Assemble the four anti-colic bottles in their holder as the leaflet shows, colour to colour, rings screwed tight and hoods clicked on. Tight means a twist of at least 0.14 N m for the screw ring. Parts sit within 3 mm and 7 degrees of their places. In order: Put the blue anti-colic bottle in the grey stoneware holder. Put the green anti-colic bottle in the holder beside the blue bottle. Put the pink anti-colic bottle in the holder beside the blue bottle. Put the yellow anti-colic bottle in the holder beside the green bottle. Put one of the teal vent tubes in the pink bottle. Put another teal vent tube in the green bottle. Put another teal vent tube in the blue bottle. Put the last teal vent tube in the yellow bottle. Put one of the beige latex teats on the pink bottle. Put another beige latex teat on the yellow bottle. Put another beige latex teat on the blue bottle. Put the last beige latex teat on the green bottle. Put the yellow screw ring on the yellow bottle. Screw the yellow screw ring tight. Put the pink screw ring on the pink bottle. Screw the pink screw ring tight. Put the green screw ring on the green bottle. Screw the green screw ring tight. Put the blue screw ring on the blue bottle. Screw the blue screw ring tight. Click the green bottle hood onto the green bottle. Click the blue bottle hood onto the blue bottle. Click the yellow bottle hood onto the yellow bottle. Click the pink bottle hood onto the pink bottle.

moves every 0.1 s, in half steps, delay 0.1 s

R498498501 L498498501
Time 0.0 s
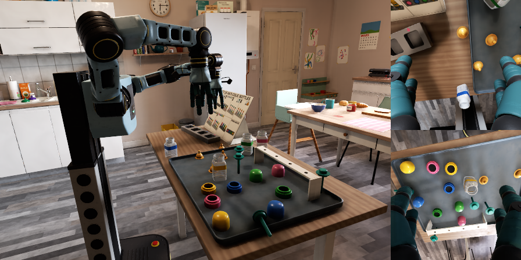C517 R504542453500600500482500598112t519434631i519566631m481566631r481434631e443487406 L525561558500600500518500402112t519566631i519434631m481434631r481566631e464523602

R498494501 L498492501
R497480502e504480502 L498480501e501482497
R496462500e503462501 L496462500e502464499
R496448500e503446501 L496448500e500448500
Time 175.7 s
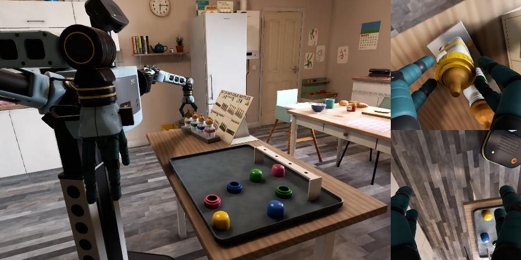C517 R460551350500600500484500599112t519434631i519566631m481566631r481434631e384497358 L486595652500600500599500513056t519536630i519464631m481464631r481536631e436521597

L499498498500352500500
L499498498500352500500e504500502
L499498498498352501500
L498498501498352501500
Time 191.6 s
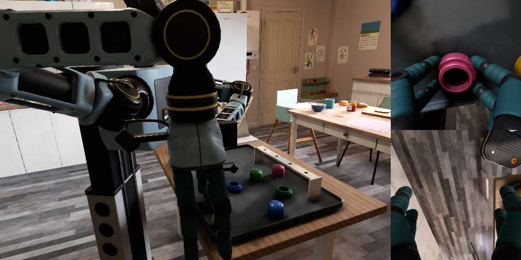C517 R500552320500600500484500599112t519434631i519566631m481566631r481434631e423497328 L510618428501600500507500400037t519526631i519473631m481473630r481527631e544540492

L498400501498482501500
L498368501500466500500
L498346501500450500500
L498336504501440502500
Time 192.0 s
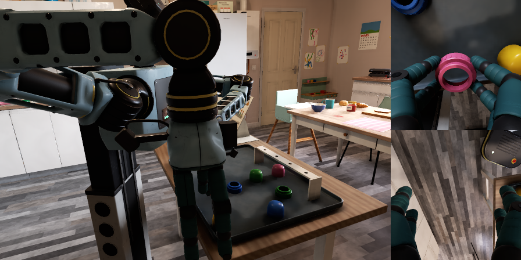C517 R500552320500600500484500599112t519434631i519566631m481566631r481434631e423497328 L510599427501600500523499403037t519526631i519473631m481473630r481527631e545531494

L498332504501432502500
L498330504501428502500
L497330502500422500500
L497330502503418501500
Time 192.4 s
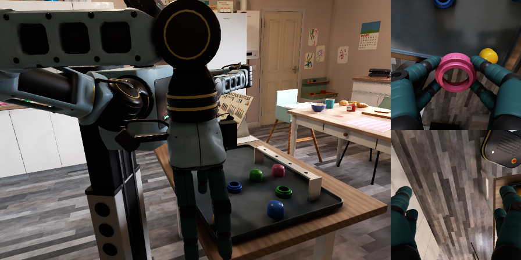C517 R500552320500600500484500599112t519434631i519566631m481566631r481434631e423497328 L510572428501600499559499419037t519526631i519473631m481473630r481527631e545519496

L498330504501414502500
L501336513501412502500
L512356541501410502500
L527386574501410502500e470422584
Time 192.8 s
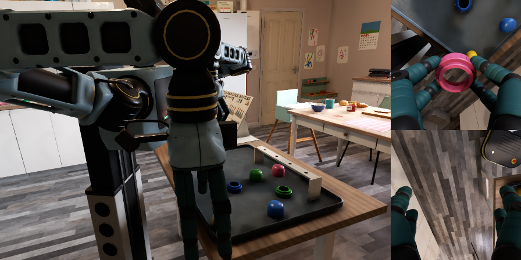C517 R500552320500600500484500599112t519434631i519566631m481566631r481434631e423497328 L511546429501600500590499457037t519526631i519473631m481473630r481527631e543505498

L541426610501406502500e462440630
L550462638500402500500
L552492653501398502500
L549514661501394502500
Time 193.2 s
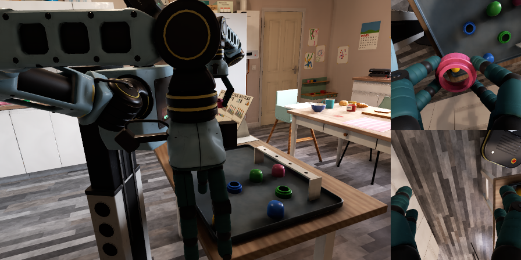C517 R500551320500600500484500599112t519434631i519566631m481566631r481434631e423497328 L519537449501600499600499509037t519526631i519473631m481473630r481527631e536499522

L545528661501392502500
L540536664503392501500
L534538665503392501500
L529540666503392501500
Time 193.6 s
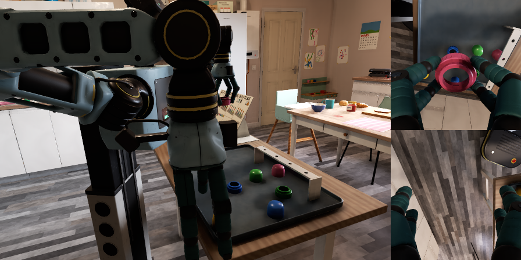C517 R500552320500600500484500599112t519434631i519566631m481566631r481434631e423497328 L527542475500600499577501564037t519526631i519473631m481473630r481527631e521508549

L523540667503392501500
L518542666504392502500
L511542667504392502500
L507540667503392501500
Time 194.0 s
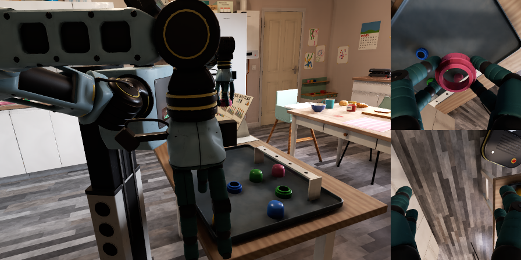C517 R500551320500600500484500599112t519434631i519566631m481566631r481434631e424497328 L531548501500600498527502596037t519526631i519473631m481473630r481527631e496521565

L501540668503394501500
L495542667503396501500e348524505
Re502502499 L489542668504400502500e352490491
L483540670504402502500e361458479
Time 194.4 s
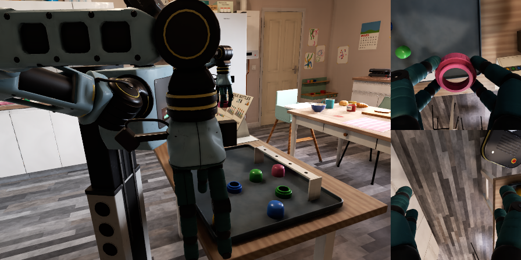C517 R500551320500600500484500599112t519434631i519566631m481566631r481434631e424497328 L531555528499600497469502595037t519526631i519473631m481473630r481527631e470526567

L478538670505406501500e377438472
L474538670506408499500e403444468
L469538670506414499500e428462472
L464538669504416500500e447476477
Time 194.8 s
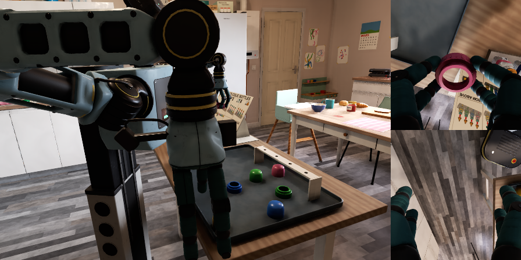C517 R500551320500600500484500599112t519434631i519566631m481566631r481434631e424497328 L528562555500600498426501567037t519526631i519473631m481473630r481527631e453518563

L458540667504422500500e465486483
L455542662503426501500e478496490
L453552654503434501500e491502496
L453562638503442501500e497504499
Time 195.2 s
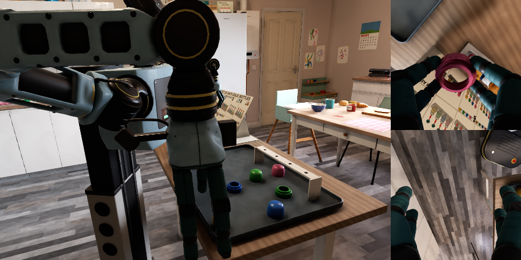C517 R500551320500600500484500599112t519434631i519566631m481566631r481434631e424497328 L522569581500600497405501532037t519526631i519473631m481473630r481527631e449517561

L463570603504456500500e501508502
L476568562505470501500e504508502
L487548529
hold
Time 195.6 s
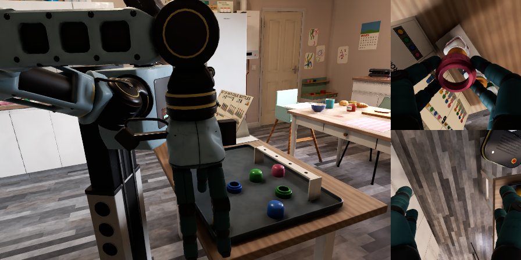C517 R500551320500600500484500599112t519434631i519566631m481566631r481434631e424497328 L518579594500600498401500512037t519526631i519473631m481473630r481527631e450518561

hold
L498502501
hold
hold
hold
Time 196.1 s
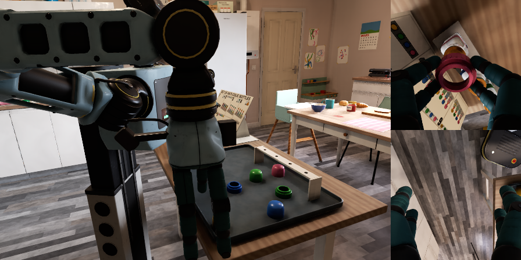C517 R500551320500600500484500599112t519434631i519566631m481566631r481434631e424497328 L518581595500600499401500511037t519526631i519473631m481473630r481527631e450518561

hold
L501500497
hold
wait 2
L501522497
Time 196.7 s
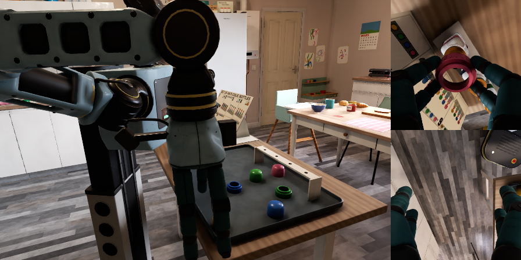C517 R500551320500600500484500599112t519434631i519566631m481566631r481434631e424497328 L518581595500600499401500511037t519526631i519473631m481473630r481527631e450518561

L501546495
L502562496502500499500t499491498i501515496m501515497r501485496
L501562497i501515496m501515497r501485496
L499554498i501515496m501515496r501485496e501514502
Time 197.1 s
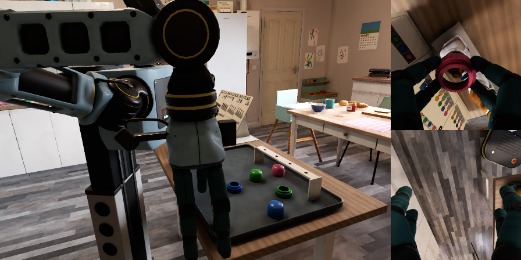C517 R500551320500600500484500599112t519434631i519566631m481566631r481434631e424497328 L518589594500600500401500511037t519526631i519473631m481473631r481527631e451519562

L499540498i501515496m501515496r501485496
L499524498i501515496m501515496r501485496
L500512500i501515496m501515496r501485496
Li501515496m501515496r501485496
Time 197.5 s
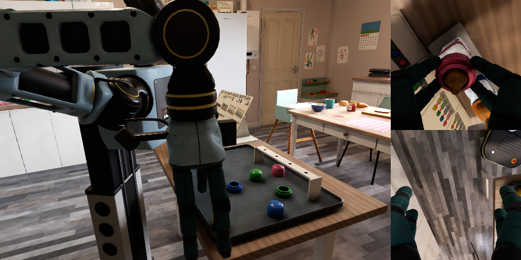C517 R500551320500600500484500599112t519434631i519566631m481566631r481434631e424497328 L518594594500600500401500511037t519526631i519473631m481473631r481527631e451521562

hold
hold
L500502500500530500500
L500502500500564500500
L500502500500602500500e500502500
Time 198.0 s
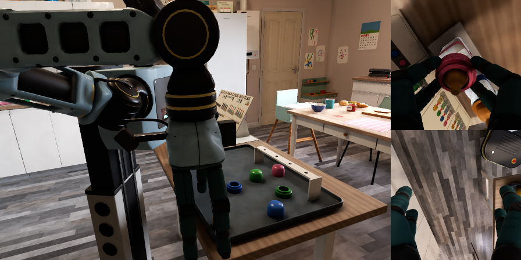C517 R499551320500600500484500599112t519434631i519566631m481566631r481434631e424497328 L518594594500600500402500519037t519526631i519473631m481473631r481527631e451520562

L500502500500626500500
L500502500500640500500e497508499
L500504500500648500500
L500504500500650500500e497506499
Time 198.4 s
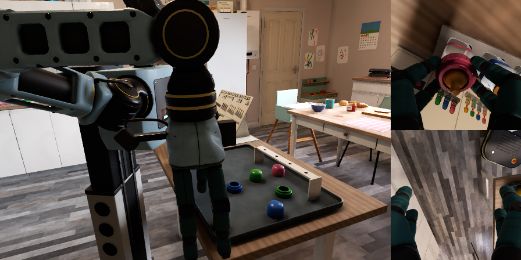C517 R499551320500600500484500599112t519434631i519566631m481566631r481434631e424497328 L518594594501600500436501577037t519526631i519473631m481473631r481527631e451521562

L500502500500652500500
L500502500500650500500e500502500
L500504500500650500500
L500502500500650500500e500504500
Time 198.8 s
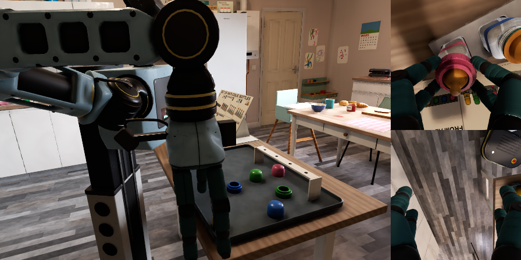C517 R499551320500600500484500599112t519434631i519566631m481566631r481434631e424497328 L518595594500600499515501599037t519526631i519473631m481473631r481527631e451521562

L502502499502652499500
L502502499502652499500e497506499
L499502498502652499500
L499504498500650500500e497506499
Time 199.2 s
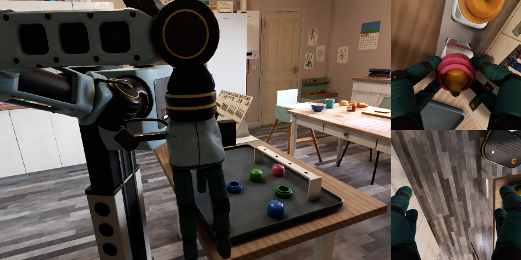C517 R499551320500600500484500599112t519434631i519566631m481566631r481434631e424497328 L518595595500600500584500554037t519526631i519473631m481473631r481527631e451522562

L499504498500650500500
L502502499500650500500e500504500
L500502500500652500500
L500504500500652500500e497506499
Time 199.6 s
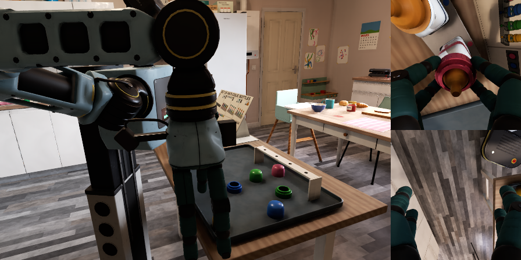C517 R499551320500600500484500599112t519434631i519566631m481566631r481434631e424497328 L518595594500600500596500473037t519526631i519473631m481473631r481527631e451522562

L499504498500652500500
L499504498500650500500e497506499
L499504498500650500500
L500502500500650500500
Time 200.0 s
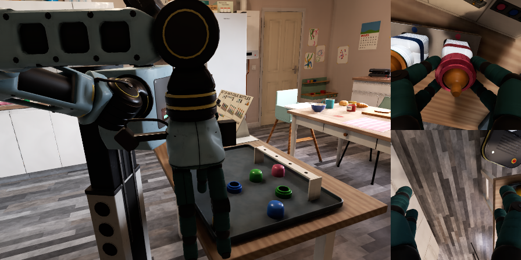C517 R499551320500600500484500599112t519434631i519566631m481566631r481434631e424497328 L518595594500600500543500410037t519526631i519473631m481473631r481527631e451522562

L500502500500646500500e500500500
L500502500500626500500
L499502498500598500500t500493498i501511497m501512497r501488497
L499502498500560500500t500498499i500504499m500504499r500496499
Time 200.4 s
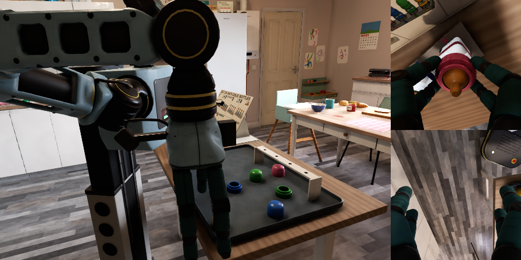C517 R499551320500600500484500599112t519434631i519566631m481566631r481434631e424497328 L518595594500600501468501405037t519526631i519473631m481473631r481527631e451522562

Lt500501500i500499500m500499500r500501500
L500502500498512501500t500503500i500497500m500497500r500503500
Lt500505500i500495500m500495500r500505500
Lt500509500i500492500m500492500r500509500
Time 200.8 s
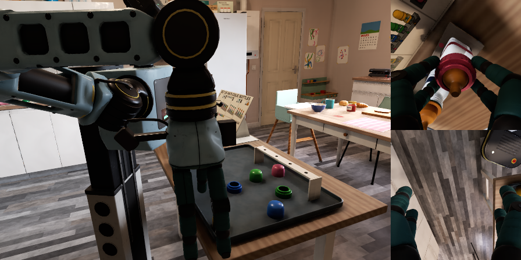C517 R499551320500600500484500599112t519434631i519566631m481566631r481434631e424497328 L518595594500600500451500413042t519528630i519470631m481470631r481529631e451522562

Lm500492500r500507500
Li500496500m500496500
L499500498500496500500r500501500
L499500498500470500500e497506499
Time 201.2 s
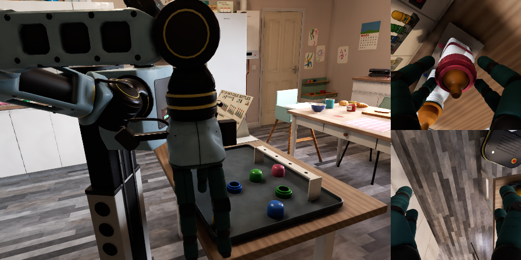C517 R500551320500600500484500599112t519434631i519566631m481566631r481434631e424497328 L518595594500600500450500413056t519536630i519464631m481463631r481536631e451522562

L500500500500438500500
L500498500500402500500e497504499
L500498500500376500500
L499498498500362500500e497504499
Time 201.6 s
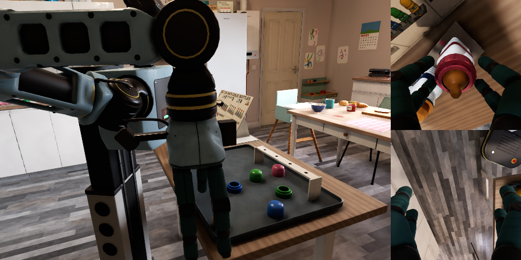C517 R500551320500600500484500599112t519434631i519566631m481566631r481434631e424497328 L518595594500600500485500401056t519537630i519464631m481463631r481536631e451522562

L499500498500356500500
L500500500500352500500
L500500500500352500500e500498500
L500500500500352500500
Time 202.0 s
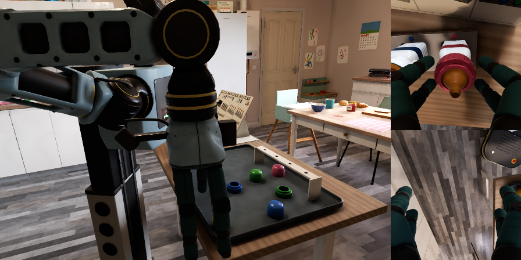C517 R500551320500600500484500599112t519434631i519566631m481566631r481434631e424497328 L518595594500600500562500421056t519537630i519464631m481463631r481536631e451522562

L499498498500352500500e500500500
L499498498501352502500
L499498498500352500500e500500500
L500500500500352500500
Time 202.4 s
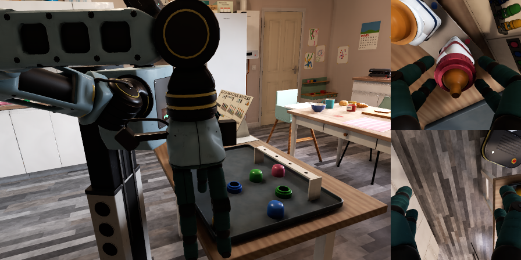C517 R500551320500600500484500599112t519434631i519566631m481566631r481434631e424497328 L518595594500600500600500493056t519537630i519464631m481463631r481536631e451522562

L500500500500352500500e500500500
L498500501498352501500
L500498500498352501500e500500500
L499498498500352500500
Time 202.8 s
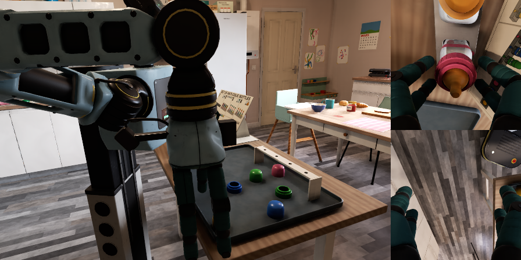C517 R500551320500600500484500599112t519434631i519566631m481566631r481434631e424497328 L518595594500600500572500570056t519537630i519464631m481463631r481536631e451521562

L499498498500356500500e497502499
L499500498500378500500
L500500500498406501500t500494500i500506500m500506500r500494500
L500500500498442501500t500488500i500512500m500512500r500488500
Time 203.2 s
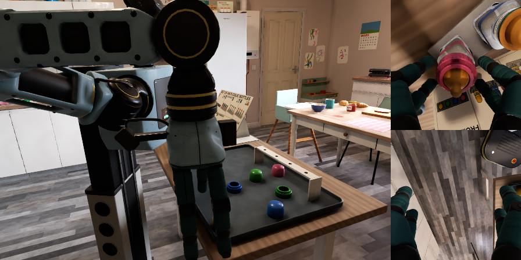C517 R500551320500600500484500599112t519434631i519566631m481566631r481434631e424497328 L518595594501600500503500600056t519536630i519464631m481463631r481536631e451521562

Lt500488500i500512500m500512500r500488500
Lt500489500i500512500m500512500r500488500
Lt500499500i500503499m500502499r500497499
Lt500496499i500509498m500508498r500491498
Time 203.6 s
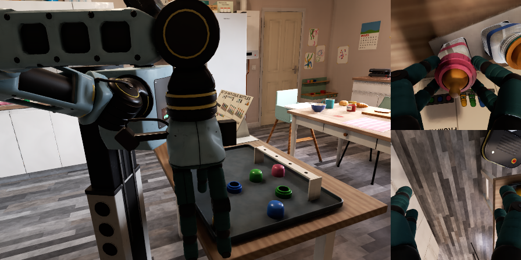C517 R500551320500600500484500599112t519434631i519566631m481566631r481434631e424497328 L518595594500600499485501599039t519527631i519472632m481472632r481527632e452521562

Lt500492497i500516495m500515495r500485495
Lt500490497i500517495m500516496r500484495
Lt499494498i500511497m500510497r500489497
Lt499495499m500510498
hold
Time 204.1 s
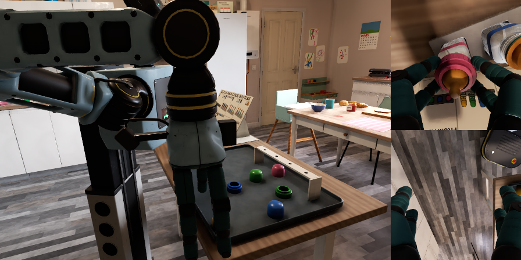C517 R500551320500600500484500599112t519434631i519566631m481566631r481434631e424497328 L518595594500600499485501599038t519527630i519473631m481473631r481527631e452521562

Lt500494499i500512497
Lt500492499i500513497m500512497r500487497
Lt500491498i500515496m500514496r500485496
Li500516496m500515496
L499498498500516500500t500494499i500511498m500510498r500490498
L499498498502544499500e497506499
L499500498502580499500
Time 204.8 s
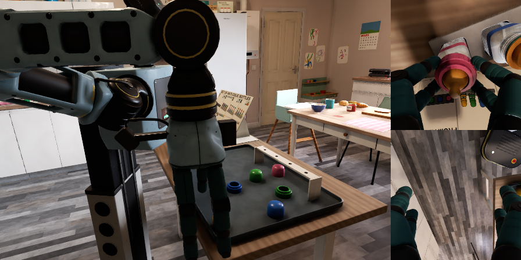C517 R500551320500600500484500599112t519434631i519566631m481566631r481434631e424497328 L518595594500600499489501599038t519527630i519472631m481473631r481527631e452521562

L500500500500612500500e497508499
L500500500500632500500t499493499i500513497m500511498r500488497
L500500500500642500500t499492498i500514496m500513497r500486496
L499500498500646500500t499491498i500516496m500515497r500484496e497504499
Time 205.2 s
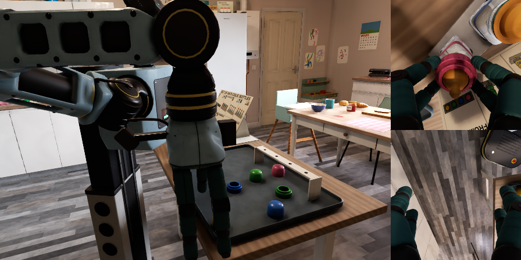C517 R500551320500600500484500599112t519434631i519566631m481566631r481434631e424497328 L518595594500600500549500587038t519527631i519473631m481473631r481527631e452522562

L499500498500648500500m500515496
L499500498500648500500
L500500500502648499500e497506499
L500500500501648497500
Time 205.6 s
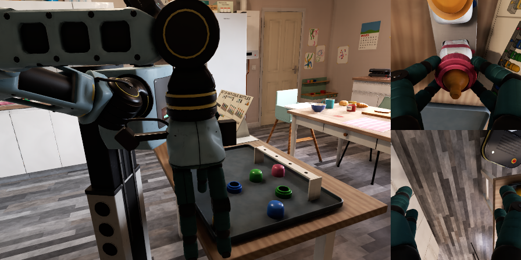C517 R500551320500600500484500599112t519434631i519566631m481566631r481434631e424497328 L518595594499600500597501523038t519527631i519473631m481473631r481527631e452522562

L500500500499648498500
L500500500500648500500e497504499
L499500498500648500500
L501500497500648500500
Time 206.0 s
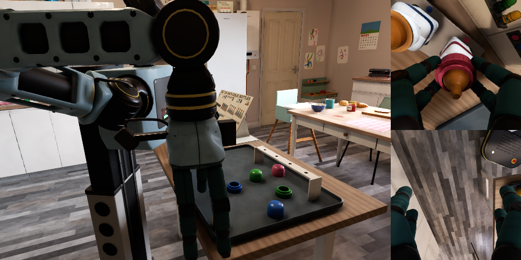C517 R500551320500600500484500599112t519434631i519566631m481566631r481434631e424497328 L518596595500600500582500443038t519527631i519473631m481473631r481527631e451522562

L499500498499648498500e497504499
L500500500499648498500
L500500500499648498500e497508499
L499500498500636500500
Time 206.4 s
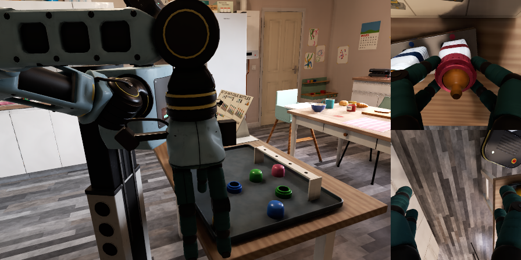C517 R500551320500600500484500599112t519434631i519566631m481566631r481434631e424497328 L518596595500600500512500401038t519527631i519473631m481473631r481527631e451522562

L501500497500610500500
L501500497500576500500t500495499i500508498m500507498r500492498
L499500498500542500500t500501500i500501500m500501500r500501500
L500500500t500502500i500498500m500498500r500502500
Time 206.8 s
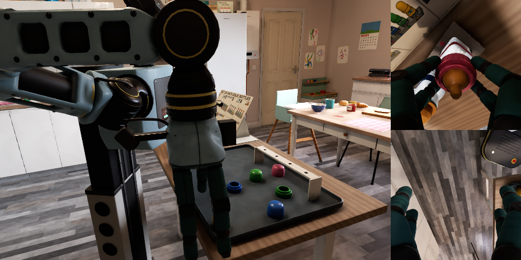C517 R500551320500600500484500599112t519434631i519566631m481566631r481434631e424497328 L518596594500600500455500411039t519527631i519472631m481472631r481527631e451522562

L500500500t500504500i500496500m500496500r500504500
Lt500508500i500492500m500492500r500508500
Lt500508500i500492500m500492500r500509500
Lt500505500i500495500m500495500r500506500
